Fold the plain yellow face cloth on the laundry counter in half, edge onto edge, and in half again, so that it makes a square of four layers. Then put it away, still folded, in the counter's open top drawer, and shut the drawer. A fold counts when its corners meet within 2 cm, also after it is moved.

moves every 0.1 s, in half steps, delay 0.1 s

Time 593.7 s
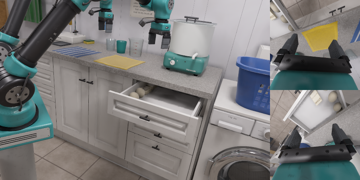C523 R531549514501600500446500584094 L454547582501600500446501584094

hold
R498500503500498500500
R495502506500494500496 L499502502500502500497
R491504516500486500500 L499504504500504500500
R486506525500480500495 L497504508500508500497
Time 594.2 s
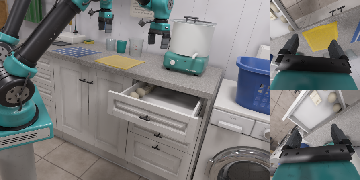C523 R530549515501600500443500582090 L454547582501600500447501585091

R482508534500472500500 L496506509500510500500
R479510542500466500496 L494508511500512500495
R476512545500464500500 L492510514500516500500
R476510542500464500496 L491512518500518500495
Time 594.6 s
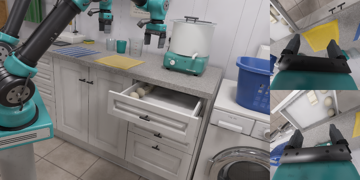C523 R526551523501600500426500567081 L453549585501600500454501589083

R476510542500464500500 L491514518500520500500
R476512545500464500495 L491514518500520500495
R476510545500464500500 L491512518500520500500
R476510545500464500496 L492514521500522500495
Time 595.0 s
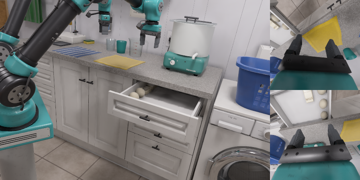C523 R521553532501600500410500545072 L451552589501600500468501595073

R477512543500464500500 L490514520500522500500
R476510542500464500495 L490514520500520500495
R476510542502464501500 L490514520500520500500
R477512543502464501496 L491514518500520500495
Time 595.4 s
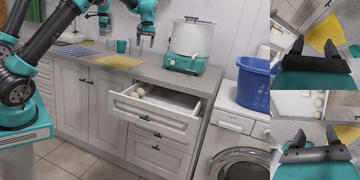C523 R515556541501600500402501518063 L449555593501600500484501599063

R479510542500464500500 L492512517500520500500
R478512539500464500496 L491514518502520501495
R478512539500464500500 L491516518502520501500
R480512537500464500495 L492514517500522500496
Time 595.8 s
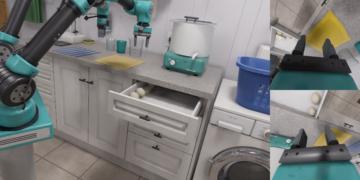C523 R510558550500600501400500490055 L447558597500600500499500600053

R481514536500464500500 L492514517500522500500
R481512536500464500496 L494516515500520500496
R481512536500464500500 L492518517500520500500
R483514532500464500500 L490522520500520500500
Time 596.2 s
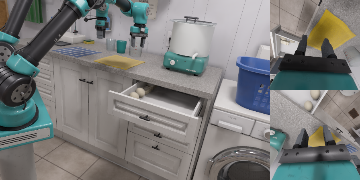C523 R506561558500600500407500463046 L445561601500600500515500599045

R477518540500464500500 L486530525500520500500
R468528556500464500500 L484540531500520500500
R465536564500464500500 L486546532500520500500
R467544563500462500500 L486550529500518500500
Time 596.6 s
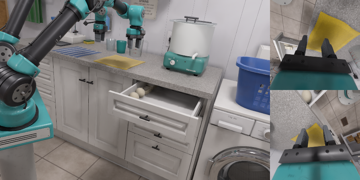C523 R500566569500600500421500439046 L442569606500600500531500595045

R469546557500464500500 L486546525500516500500
R471548551500464500500 L490540523500516500500
R475546544502466501500 L491532518500514500500
R480540537502472501500 L493524512500510500500
